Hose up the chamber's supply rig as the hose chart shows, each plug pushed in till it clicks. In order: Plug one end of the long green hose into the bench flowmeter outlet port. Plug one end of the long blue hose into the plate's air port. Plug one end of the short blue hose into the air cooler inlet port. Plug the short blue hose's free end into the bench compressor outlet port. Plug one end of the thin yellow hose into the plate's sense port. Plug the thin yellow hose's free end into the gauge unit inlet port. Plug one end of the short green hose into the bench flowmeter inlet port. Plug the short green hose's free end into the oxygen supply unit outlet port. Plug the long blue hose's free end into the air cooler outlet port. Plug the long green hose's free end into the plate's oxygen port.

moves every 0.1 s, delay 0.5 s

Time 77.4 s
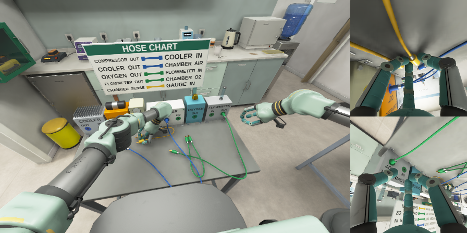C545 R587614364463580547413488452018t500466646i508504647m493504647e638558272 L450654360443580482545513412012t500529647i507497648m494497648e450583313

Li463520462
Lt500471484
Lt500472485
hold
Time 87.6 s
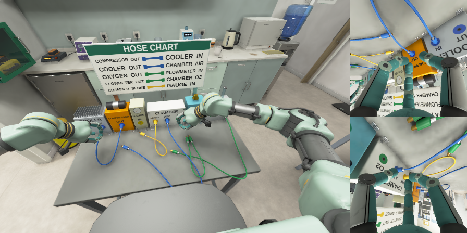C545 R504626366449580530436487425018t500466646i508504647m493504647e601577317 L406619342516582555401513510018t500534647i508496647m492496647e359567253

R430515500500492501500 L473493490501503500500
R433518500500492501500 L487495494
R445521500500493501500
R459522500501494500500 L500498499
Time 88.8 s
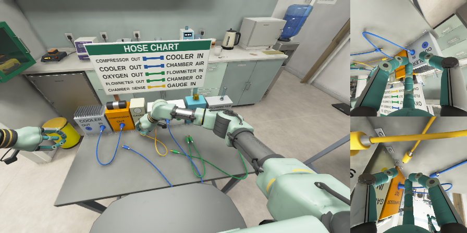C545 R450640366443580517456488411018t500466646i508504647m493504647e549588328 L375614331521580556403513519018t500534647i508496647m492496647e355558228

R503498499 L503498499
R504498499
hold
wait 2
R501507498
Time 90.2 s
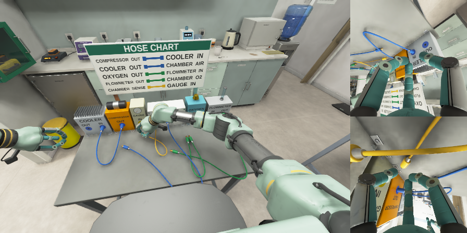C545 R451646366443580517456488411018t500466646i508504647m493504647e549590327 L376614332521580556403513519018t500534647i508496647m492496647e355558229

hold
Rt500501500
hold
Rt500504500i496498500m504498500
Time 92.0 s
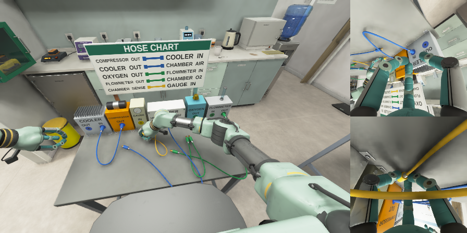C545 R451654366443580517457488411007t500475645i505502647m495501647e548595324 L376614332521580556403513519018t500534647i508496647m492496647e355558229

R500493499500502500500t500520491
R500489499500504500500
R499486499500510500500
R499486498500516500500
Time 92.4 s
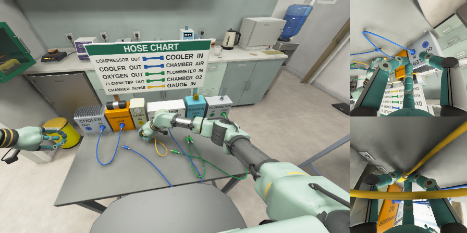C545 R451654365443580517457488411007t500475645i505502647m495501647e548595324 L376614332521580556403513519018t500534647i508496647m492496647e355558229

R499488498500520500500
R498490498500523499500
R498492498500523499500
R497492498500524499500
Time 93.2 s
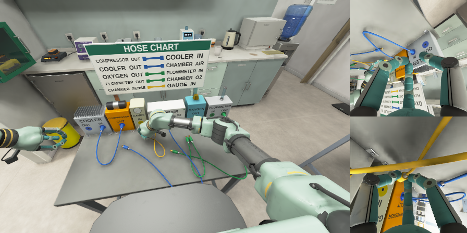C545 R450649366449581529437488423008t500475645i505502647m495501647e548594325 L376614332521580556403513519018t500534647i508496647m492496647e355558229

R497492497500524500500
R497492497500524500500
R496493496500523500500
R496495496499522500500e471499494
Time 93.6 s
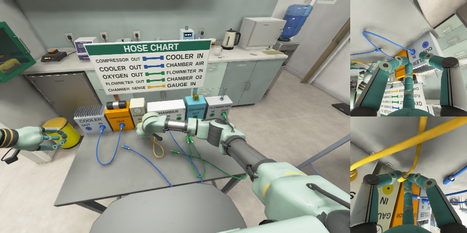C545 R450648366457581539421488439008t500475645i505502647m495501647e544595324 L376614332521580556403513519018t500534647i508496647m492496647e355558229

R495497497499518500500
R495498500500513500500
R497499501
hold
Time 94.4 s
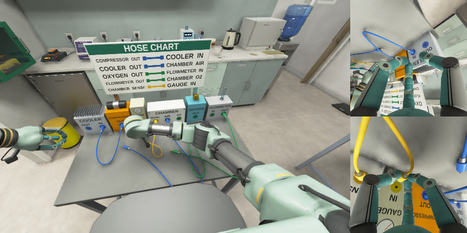C544 R447645365480582553402488482008t500475645i505502647m495501647e529596321 L376614332521580556403513519018t500534647i508496647m492496647e355558229

R496486513504498501500
R497490517503498501500
R498494518
R498496517
R499498515501500500500
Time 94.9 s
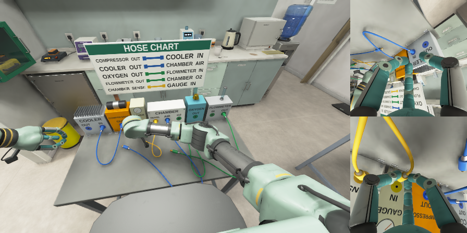C545 R447644366481582554402488485008t500475645i505502647m495501647e528596320 L376614332521580556403513519018t500534647i508496647m492496647e355558229

R499498514
R499498514t500522490i470483473m530484474
R498497515t500524488i467482469m532483470
R499498513t500527485i464480464m535482465
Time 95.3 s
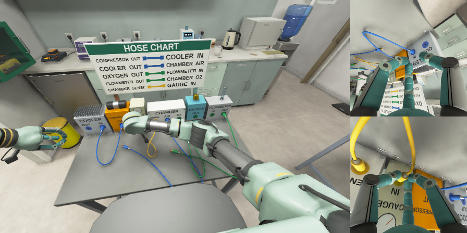C545 R445641371479580557402488482008t500475645i505502647m495501647e527593321 L376614332521580556403513519018t500534647i508496647m492496647e355558229

Rt500529484i463480462m536481463
R500498510
Rt500529485
hold
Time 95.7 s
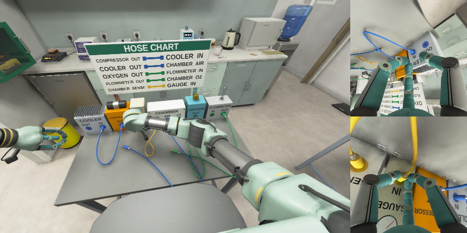C544 R444641376480580557402488482007t500475645i505502647m496501647e524592322 L376614332521580556403513519018t500534647i508496647m492496647e355558230

hold
R501498502
R502498496
R502499495
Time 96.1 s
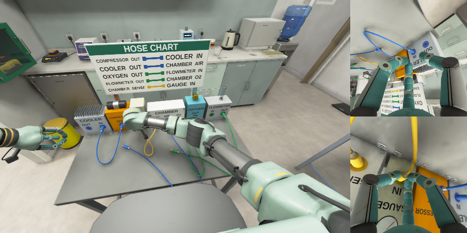C544 R443641377480580557402488483007t500475645i506501647m497500646e522591323 L375614333521580556403513519018t500534647i508496647m492496647e354558231

hold
R501498496 L502498498500500501500
hold
R501498497
Rt500526487i465482467m533483468 L501498498
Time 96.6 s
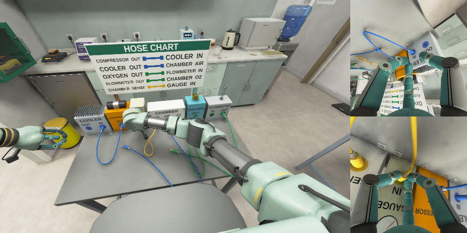C544 R444641376480580557402488483007t500475645i506501647m497500646e523591322 L376614333521580556403513519018t500534647i508496647m492496647e355559230

Rt500518492i470485474m528486475
Rt500489500i501503500m497503500
Rt500484500
Rt500483499m498504500
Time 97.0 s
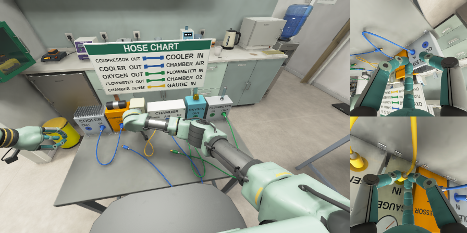C545 R444641375480579558402488482007t500475645i506501647m496500647e524592321 L376614332521580556402512519018t500534647i508496647m492496647e355558229

Rt500494500
Rt500504501i500500499
Rt500507502
Rt500506502
Rt500503501
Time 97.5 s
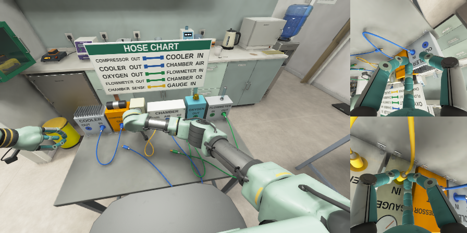C545 R444641375479579558402488482016t500467645i507503647m493502647e525592321 L376614332521580556402512519018t500534647i508496647m492496647e355558229

hold
hold
R504489494
R508479489
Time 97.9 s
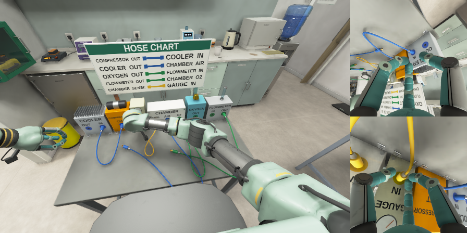C545 R444641375480579558402488482020t500463646i507504647m493504647e525592321 L376614332521580556402512519018t500534647i508496647m492496647e355558229

R520467482500498500500
R533462477499497500500e538492514
R549465476499496500500e553494515
R560472477499495500500e562495513
R567482479500495500500
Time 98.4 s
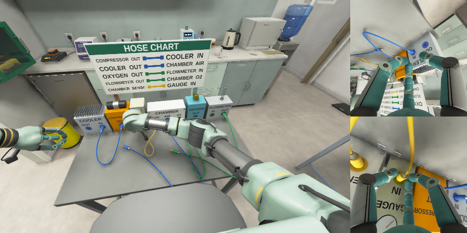C545 R444641374480579558402488482018t500466647i508504647m493504647e525592321 L376614332521580556402512519018t500534647i508496647m492496647e355558229

R571489482500495500500
R572496484499495500500
R573501487499495499500
R572504489499495499500
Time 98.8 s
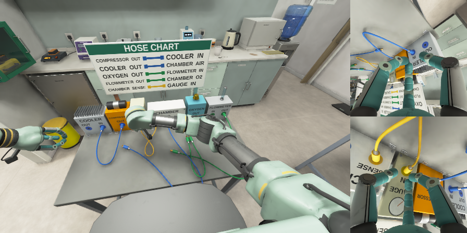C545 R452630368478579557403488480018t500466647i508504647m493504647e536590325 L376614332521580556403512519018t500534647i508496647m492496647e355558229

R572507490499495500500
R572510491499495500500
R572513492499495500500
R570517495500495500500
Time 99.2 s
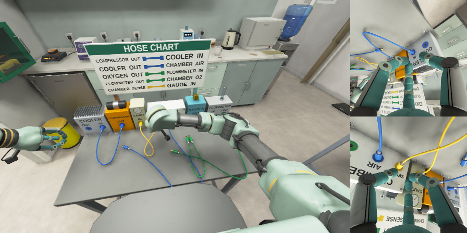C545 R473626363475579556404487474018t500466647i508504647m493504647e558591327 L376614332521580556402512519018t500534647i508496647m492496647e355558229

R565522496500495500500
R551526497500496500500
R535526498500497500500
R519519499
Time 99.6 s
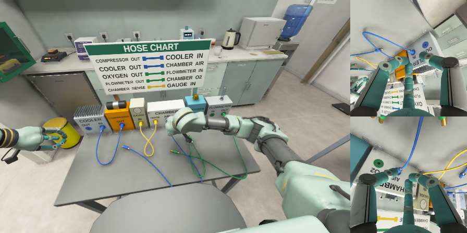C545 R496628360472580553406487469018t500466647i508504647m493504647e582591322 L376614332521580556402512519018t500534647i508496647m492496647e355558229

hold
hold
hold
hold
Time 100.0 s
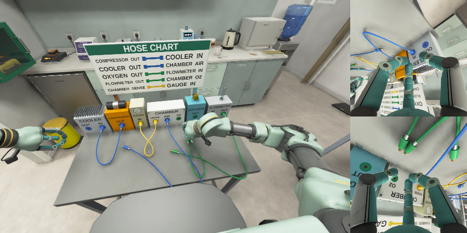C544 R516635359469580552408487464018t500466647i508504647m493504647e603591310 L375614332521580556402512519018t500534647i508496647m492496647e354558229

R504504491500501500500
R507511484500502500500
R509524479500504500500
R509533480500505500500
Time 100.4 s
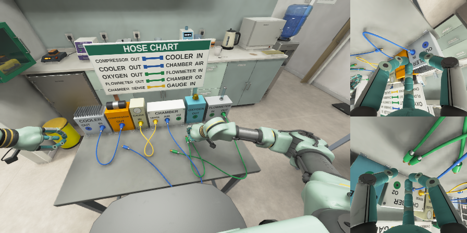C544 R520640359468580551408487463018t500466647i508504647m493504647e607592307 L375614332521581556402512519018t500534647i508496647m492496647e354558229

R506533486
R503527492
R498515498
R494507502
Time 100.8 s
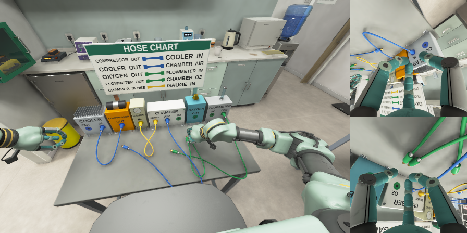C544 R521641357469580551408488463018t500466647i508504647m493504647e607593306 L375614332521580556402512519018t500534647i508496647m492496647e354558229

R493502507
R495500511
R496500513
R498500513
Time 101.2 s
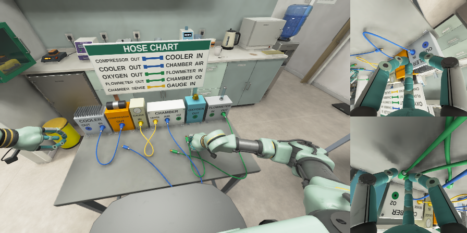C544 R523650352471580553406488467018t500466647i508504647m493504647e608599301 L375614332521580556402512519018t500534647i508496647m492496647e354558229

R499500509
hold
hold
R501499500
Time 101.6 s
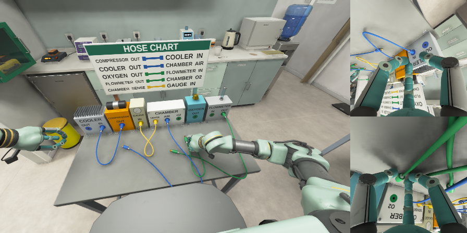C544 R521654354471580553406488467018t500466647i508504647m493504647e606600302 L375614332521580556402512519018t500534647i508496647m492496647e354558229

Rt500499500
Rt500499499
hold
Rt500504500i496498500m504498500
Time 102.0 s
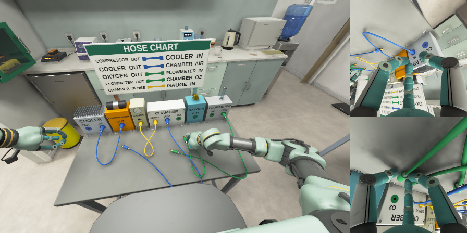C544 R521654357471580553406488468017t500467647i508504647m493504647e604600303 L375614332521580556402512519018t500534647i508496647m492496647e354558229

Rt500503501m505497500
Rt500503501i495497500
Rt500504500i494497499m506497499
Rt500505500i493497498
Rt500505500m506498498
Rt500506498i488494493m513494492
Rt500518492i474486480m527486479
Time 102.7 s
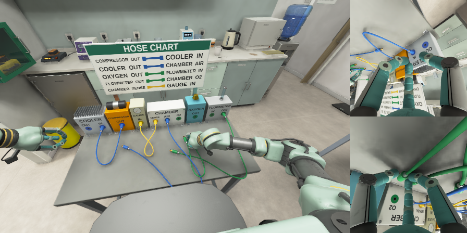C544 R520654358471580553406488467015t500469646i507503648m494503648e604600303 L375614332521580556402512519018t500534647i508496647m492496647e354558229

Rt500527486i464481466m536481465
Rt500521490i469484473m531484473
Rt500521490m532484473
Ri469484474
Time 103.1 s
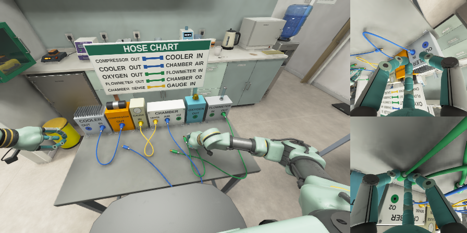C544 R521654358471580553406488467011t500472647i506502649m494502649e604600303 L375614332521580556402512519018t500534647i508496647m492496647e354558229

hold
hold
R507491497
R515482493500501500500
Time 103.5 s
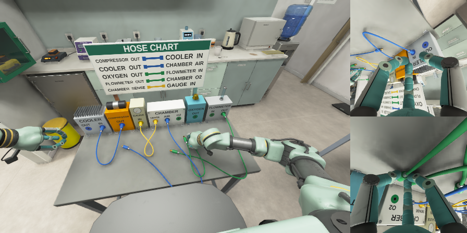C544 R521654358471580553406488467008t500474646i505501648m495500648e604600303 L375614332521580556402512519018t500534647i508496647m492496647e354558229

R531474487500502500500
R545472481499503500500
R557474477499503500500
R563477476499503500500
R565480477499504500500
R567482479499504500500
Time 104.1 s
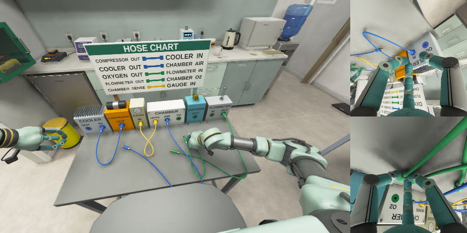C545 R522652357471580553406488468008t500474646i505501648m495500648e606599303 L375614332521580556402512519018t500534647i508496647m492496647e354558229

R568484482499504500500
R569487487499504499500
R567490498
R561494512499503500500
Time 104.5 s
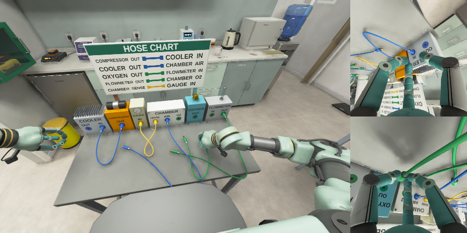C544 R537644351473580553405488471008t500474646i505501648m495500648e619589295 L375614332521580556402512519018t500534647i508496647m492496647e354558229

R541499532499503500500
R517504550499504500500
R492508560500504500500
R476510563500504500500
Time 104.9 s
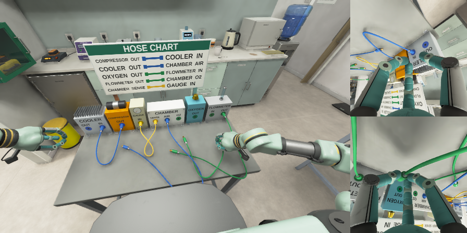C544 R556640346475581553404487475008t500474646i505501648m495500648e633575281 L375614332521580556402512519018t500534647i508496647m492496647e354558229

R468511561500504499500t500524489i466482469m534483469
R466510557499504499500t500527486i463480464m537481464e458528553
R471509549t500529484i461479459m539480459e462521545
R478507538500502500500
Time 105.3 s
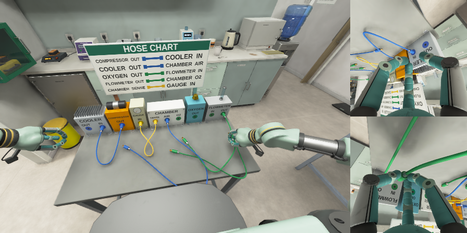C544 R574638351477581553403487478008t500474646i505501648m495500648e637569276 L375614332521580556402512519018t500534647i508496647m492496647e354558230

R487504524i461479460
hold
R499500503
hold
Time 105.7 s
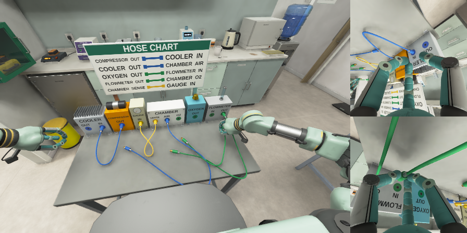C545 R566642373480582554402488483007t500474646i505501648m495500648e626580291 L375614332520581556402512519018t500534647i508496647m492496647e354558229

hold
hold
R500499499
hold
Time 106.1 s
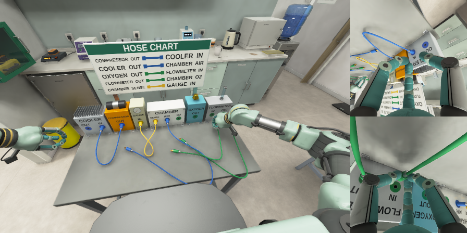C545 R560644383481582554402487485007t500475645i505501648m495500648e619583300 L375614332521581556402512519018t500534647i508496647m492496647e354558229

R500499499
hold
R500499499
hold
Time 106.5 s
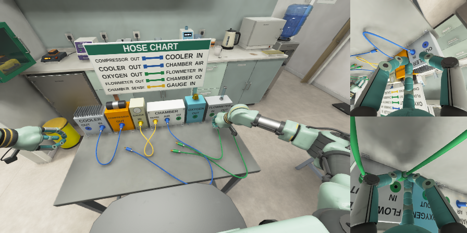C544 R560644383481582554402488485007t500475645i505501648m495500648e618583300 L375614332521580556402512519018t500534647i508496647m492496647e354558229

R500499499
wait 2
R500492503502498500500
R499486508503496501500
R498485514504495501500
R498489517503496501500
R498495518
R498497517
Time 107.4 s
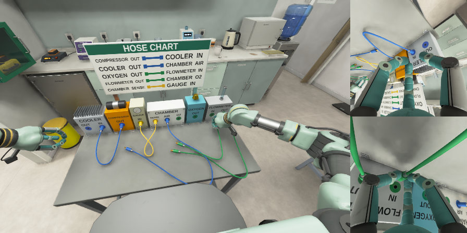C544 R560644383481582554402488485007t500475645i505501648m495500648e618583300 L375614332521581556402512519018t500534647i508496647m492496647e354558229

R498498515
R497498514
R497498514
R497498514
